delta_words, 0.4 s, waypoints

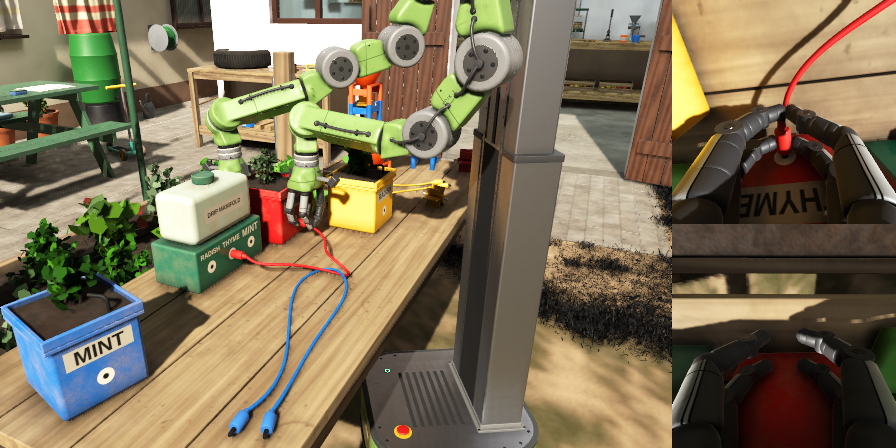R -255 500 1280, 9 100 -4, 41 0 91, 26, tips 18 -21 147, 18 21 146, -18 22 147, -18 -21 147. L -76 496 1205, -2 100 1, -55 -1 -83, 0, tips 19 7 146, 18 -5 147, -18 -13 145, -18 13 145. Base. Camera 542, 0 38 92, 100 1 0

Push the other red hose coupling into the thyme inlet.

R right 1 up 1 open 1t500500500i500500500m500498499r500501500 L right 1 tipaway 0t500455460i500554437m500555446r500448449 B500500500
